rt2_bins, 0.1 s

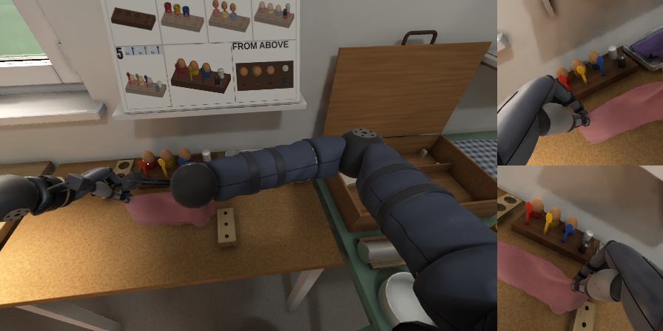R 486 60 165, 10 19 -98, 99 -14 8, 0, tips 15 45 125, 16 58 127, 7 45 63, -10 43 56, -22 41 51. L 510 221 164, 3 -32 -95, -99 14 -8, 0, tips 16 -44 125, 17 -57 127, 6 -45 63, -10 -43 56, -22 -42 51. Base. Head -12 46. Camera 129 -16 616, 68 -14 -72, -21 -98 0

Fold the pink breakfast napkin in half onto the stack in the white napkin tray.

0 130 123 128 127 126 128 255 128 128 128 128 128 128 128 128 128 128 128 128 128 128 128 131 123 128 128 127 128 254 128 128 128 128 128 128 128 128 128 128 128 128 128 128 128 128 128 128 128 128
